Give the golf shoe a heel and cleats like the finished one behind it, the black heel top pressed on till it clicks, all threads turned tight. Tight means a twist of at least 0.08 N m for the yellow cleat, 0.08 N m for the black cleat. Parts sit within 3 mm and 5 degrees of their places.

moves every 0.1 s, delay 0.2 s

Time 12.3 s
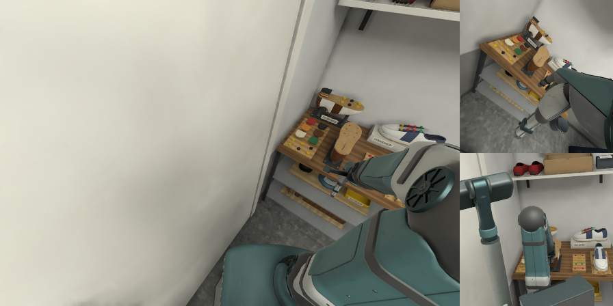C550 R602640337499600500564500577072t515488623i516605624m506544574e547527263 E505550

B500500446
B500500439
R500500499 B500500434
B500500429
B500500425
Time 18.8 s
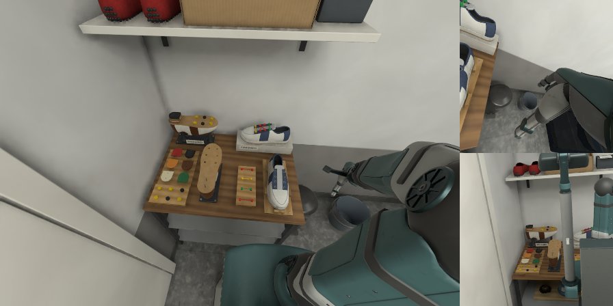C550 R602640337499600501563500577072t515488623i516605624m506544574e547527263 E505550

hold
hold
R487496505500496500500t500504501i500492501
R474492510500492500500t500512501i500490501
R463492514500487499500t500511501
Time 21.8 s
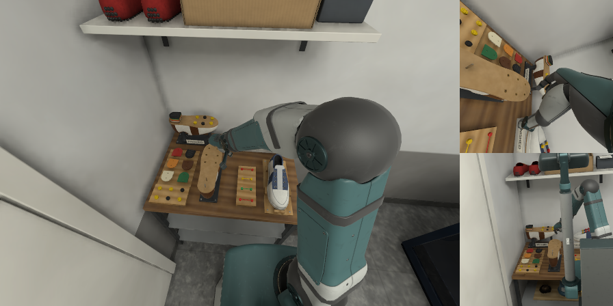C550 R486642382522591535419496559053t515500624i516593625m506544574e529534291 E505550

R450518516505487496500
R451521516505488497500
R451524516505489497500
R453527515504490498500
R457532514504491498500
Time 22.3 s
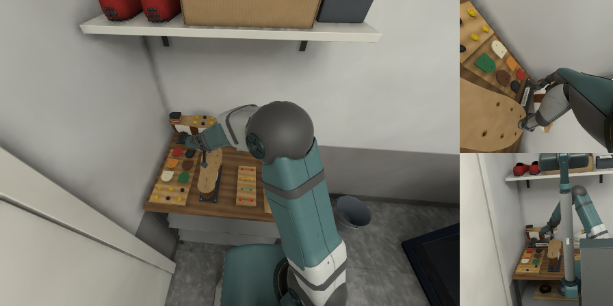C550 R461652392519586547408499538053t515500624i516593625m506544574e515545305 E505550

R462537513504493498500
R468542510502495499500
R475545508501497500500
R485540504
R493531501
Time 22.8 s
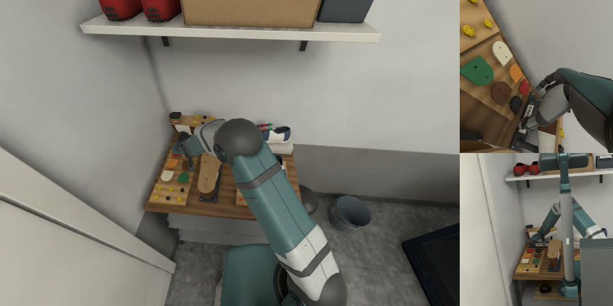C550 R442671399516584552404501528053t515500624i516593625m506544574e502564316 E505550

R497516500
R499506500
hold
hold
hold
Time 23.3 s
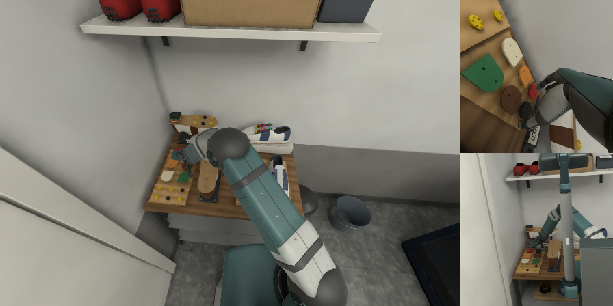C550 R440680399515584553404500527053t515500624i516593625m506544574e499570319 E505550

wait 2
R500507500
R500514500
R500518500
R500517500
R500518500
R500517500
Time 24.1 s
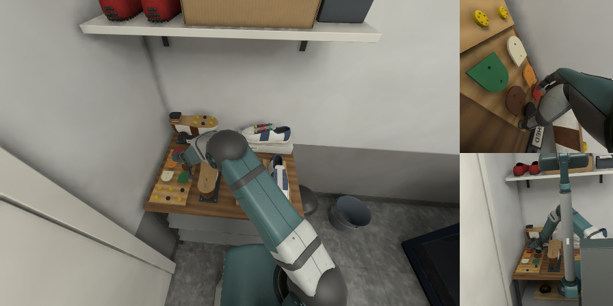C550 R440686399515584553404500527053t515500624i516593625m506544574e497575320 E505550

R500516500
R500513500
R500508499
hold
hold
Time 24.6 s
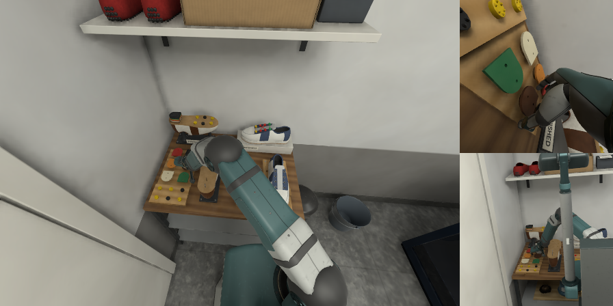C550 R440694399515584553404500527053t515500624i516593625m506544574e496580322 E505550

Rt500507500i500492500
Rt500513500i500486500
Ri500486500
Rt500510500i500494500
Rt500501500
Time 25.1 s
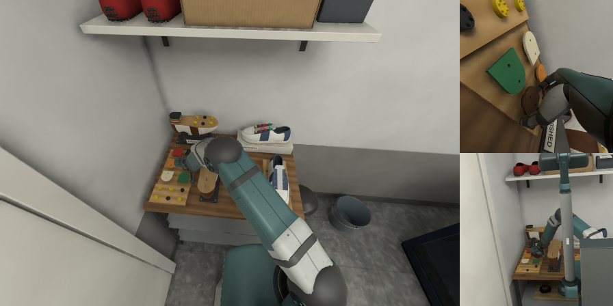C550 R440694399515584553404500527039t515509624i516582625m506544574e496580322 E505550

Rt500506500i500493500m500500498
Rt500510499i500487499m500500497
Rt501513499i501486499m500500497
Rt501514499i501486499m500500497
Ri501485499m500500497
Rt500514499m500500497
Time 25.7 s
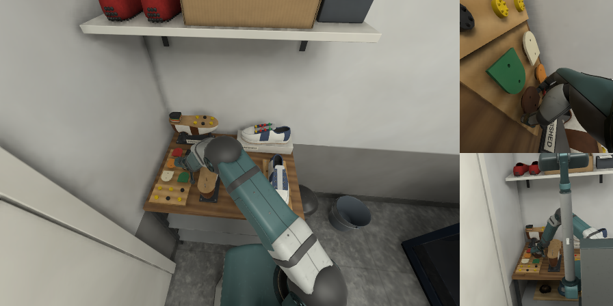C550 R440694399515584553404500527037t515510624i515581625m506544571e496580322 E505550

Rm500500497
hold
R500498500i502486498m500500497
R501486500
R502471498m500500497
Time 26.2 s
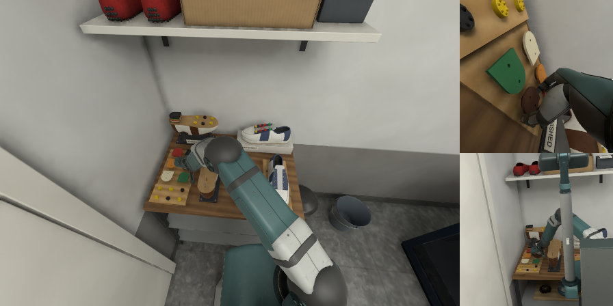C550 R440694399515584553404500527037t515510624i515580626m506544567e496580322 E505550

R505459493
R509453488
R514453481500500500500m500501498
R518456475
R522461470500499500500
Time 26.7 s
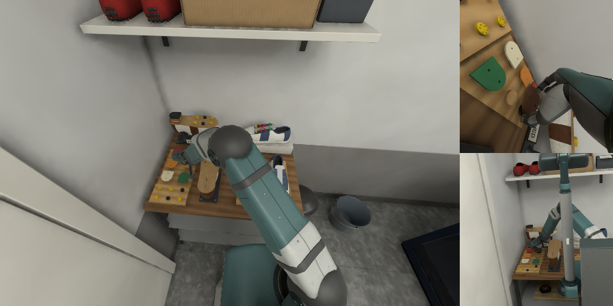C550 R444673394515583553404500527037t515510624i516580625m506544564e502562315 E505550

R525466467500499499500
R527472464
R528476462500499499500
R529479460
R531483458
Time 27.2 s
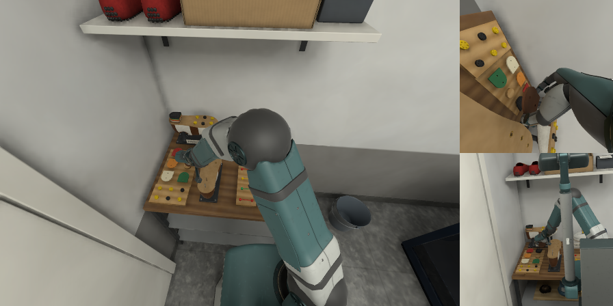C550 R457656376514583554403500525038t515510624i516580625m506545562e514543299 E505550

R531490458500499499500
R529496459
R523505468
R516511479499500500500
R508509491
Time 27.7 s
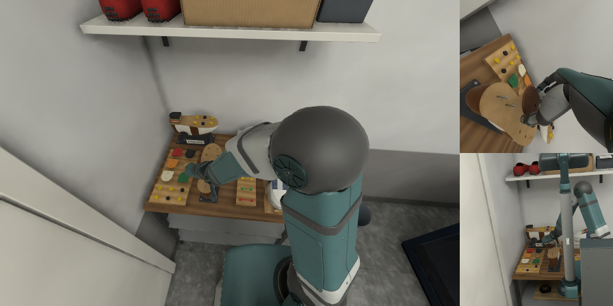C550 R471652355513583555403500523038t515510624i516580625m506545562e524533285 E505550

hold
hold
R500500500
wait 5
R500506500
R500511500
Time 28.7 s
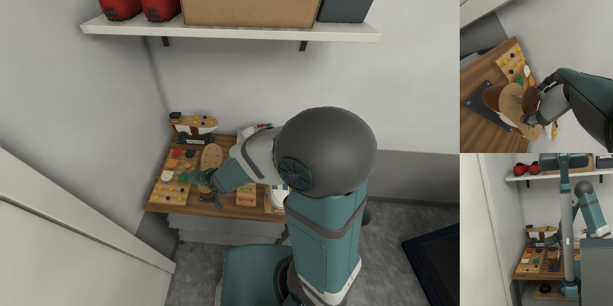C550 R473654352514583554403500524038t515510624i516580625m506545562e524533285 E505550

R500510501
R500505500
R500502500
R500502500
R500502500
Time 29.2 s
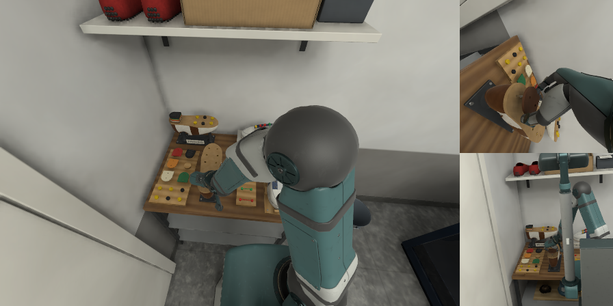C550 R473658352513583554403500524038t515510624i516580625m506545562e522534288 E505550

R500502500
hold
hold
R500500500
hold
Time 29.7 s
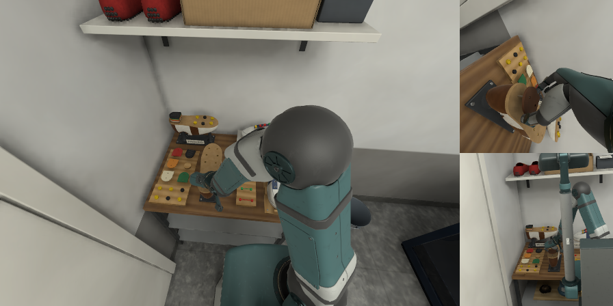C550 R473659352513583554403500523038t515510624i516580625m506545562e521535288 E505550

hold
R500503500
R500506500
R500507500
R501508500
R501508500
R500507500t501511499i501490499
